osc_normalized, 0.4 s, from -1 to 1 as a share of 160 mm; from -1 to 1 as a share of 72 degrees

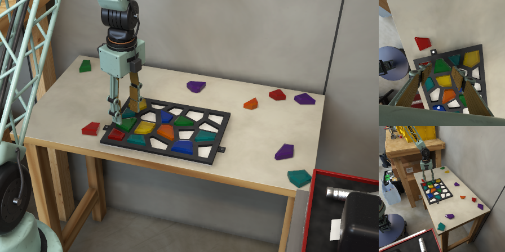R 718 -21 921, 1 0 -100, 93 -36 1, 71. Camera -609 -572 1935, 77 20 -60, 27 -96 2

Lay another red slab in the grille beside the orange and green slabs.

[-0.174, 0.425, 0.028, 0.002, 0.000, 0.249, 0.19]
